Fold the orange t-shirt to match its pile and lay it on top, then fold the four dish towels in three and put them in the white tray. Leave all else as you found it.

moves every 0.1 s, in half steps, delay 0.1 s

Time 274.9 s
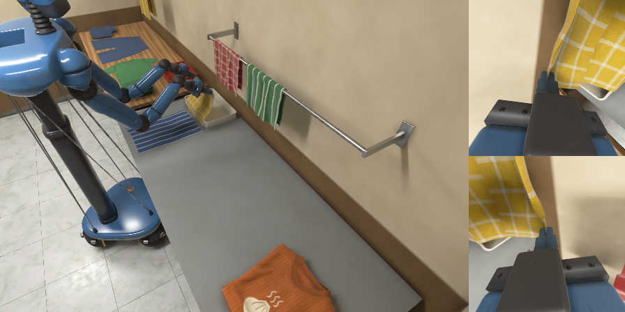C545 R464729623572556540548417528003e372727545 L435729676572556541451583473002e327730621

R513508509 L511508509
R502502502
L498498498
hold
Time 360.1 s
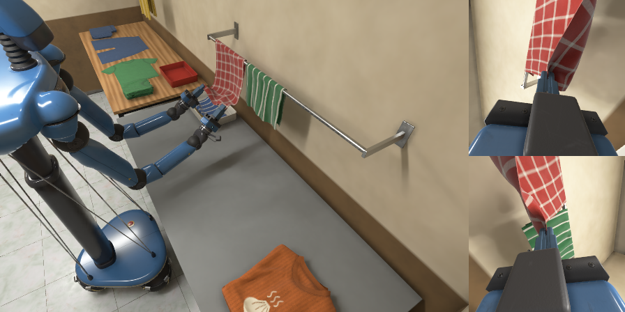C545 R486691531564443551455418465003e386735452 L459691578577442527554582519002e339735535

R500500500
hold
hold
hold
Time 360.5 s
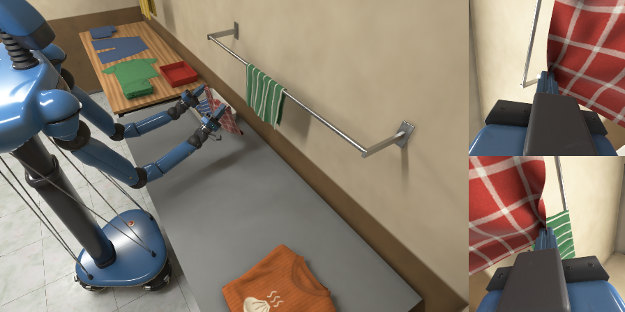C545 R487691531564443551455418465003e386735452 L459691578577442527554582519002e339735536

hold
hold
hold
hold
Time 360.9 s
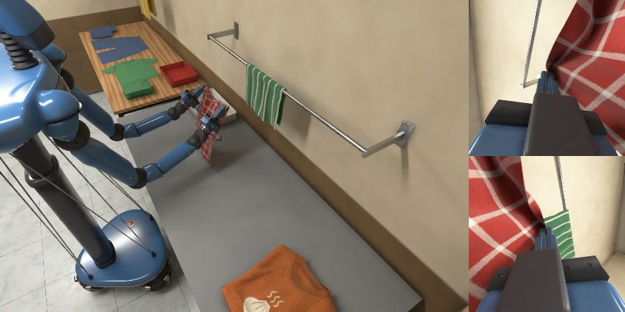C545 R487692531564443551455418465003e386735452 L459691578577443527554582519002e339735535

hold
hold
hold
hold
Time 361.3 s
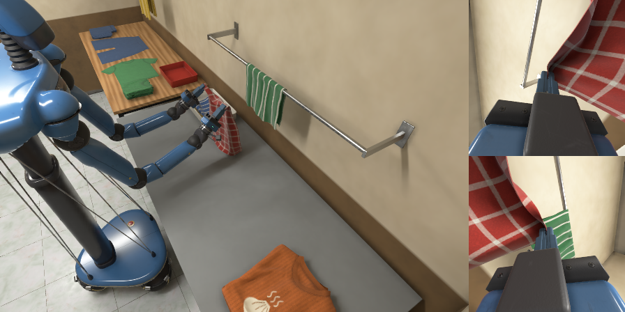C545 R487691531564443551455418465003e386735452 L459691578577442527554582519002e339735535

hold
R491502493495500509500 L490502497497500508500
R481504488487500515500 L481504494494500519500
R475504486484500518500 L475506490492500523500
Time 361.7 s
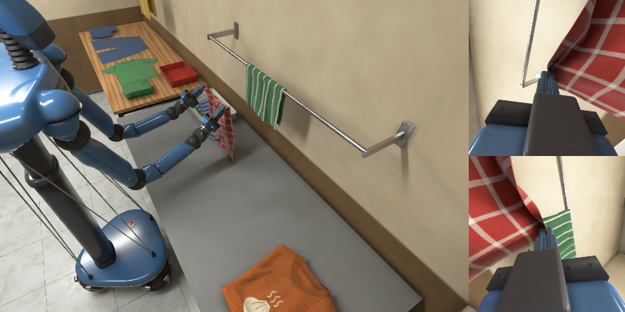C545 R485692530568449553460414468003e383736450 L457692578581449529548586517002e335737534

R475506486484498520500 L473508490490500525500
R475510486482498522500 L475512492490500527500
R476512484482500524500 L475514492490500527500
R476514484482500524500 L475516490491500529500
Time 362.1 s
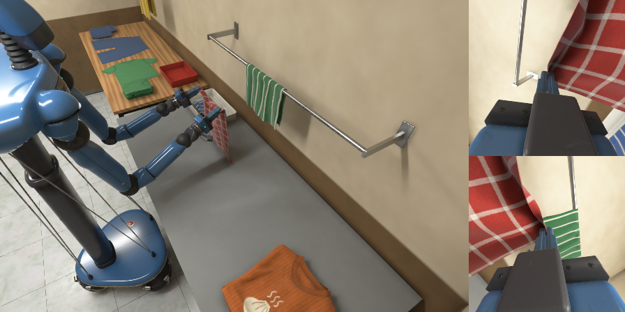C545 R479694526574468559475405480003e377739444 L451694576589468532530595511002e328739531

R474516484480500524500 L473516488489500529500
R472518483480498524500 L471518487489500529500
R470518481478498526500 L470520485489500531500
R470522481479500528500 L470522485489500533500
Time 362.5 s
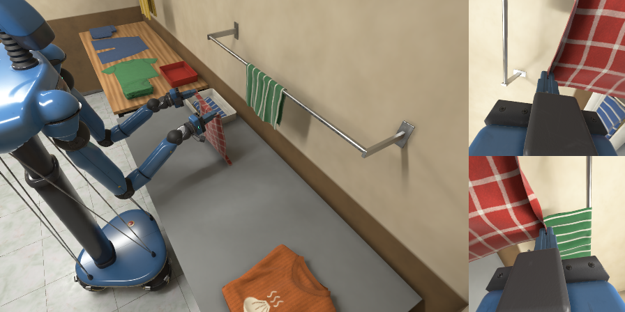C545 R473698522578492563494400495002e373740441 L445698573594492534507600503002e323740530

R472524481479502528500 L470524485487500533500
R472530481477502528500 L470530483487498535500
R470532481477504528500 L470532481487496535500
R470536481477506528500 L470536481485496534500
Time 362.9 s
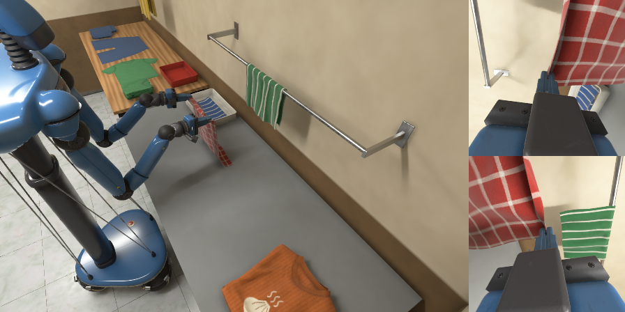C545 R466705518577520560516402512002e372741441 L438705569592520534481598493002e323741529

R470540481477506528500 L468540483487494533500
R470544481479506528500 L468542483487494533500
R470548481481506528500 L470548481487494531500
R472556481483508528500 L470556483487492529500
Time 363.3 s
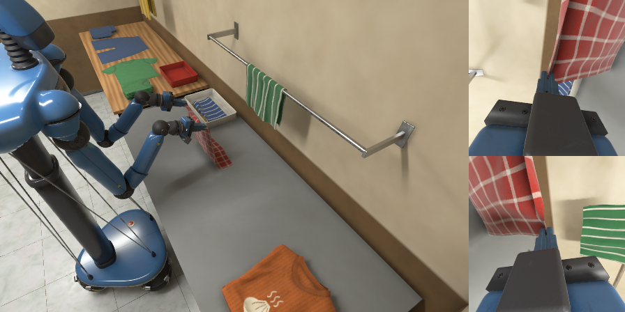C545 R459714514573545551537411526002e372740443 L431714565582545535459589482002e324740529

R472566481482510526500 L470566485487490529500
R470572483484510524500 L468572485486490527500
R468574483486508523500 L466574483488490523500
R464572479488506519500 L464572481490494519500
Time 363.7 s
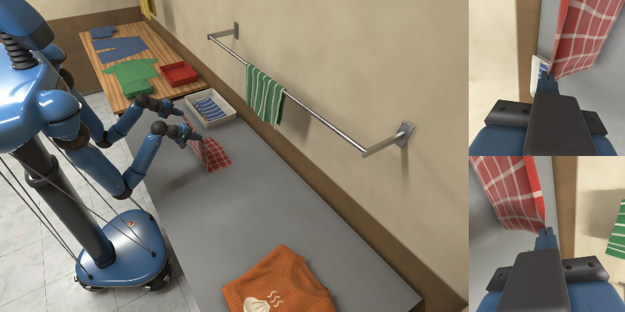C545 R453730509566564540554423533002e369741441 L424730561569563536444577471002e321741527

R460564478490504517500 L462566479492496517500
R456560476491502515500 L457560474492498517500
R453556472491502515500 L453556470491498515500
R451554470493502513500 L449554471493498513500
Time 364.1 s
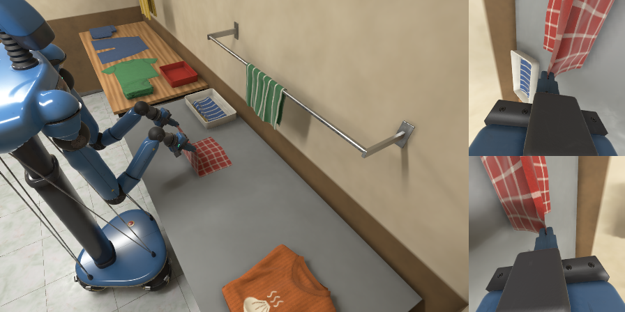C545 R443744504559574533564432537002e362742434 L414744556559574533436568464002e312742525

R449552471493500511500 L449552471493498511500
R449552471495500511500 L449552473493500511500
R451552472495500511500 L451550472495500509500
R453552474495500509500 L453550472497500506500
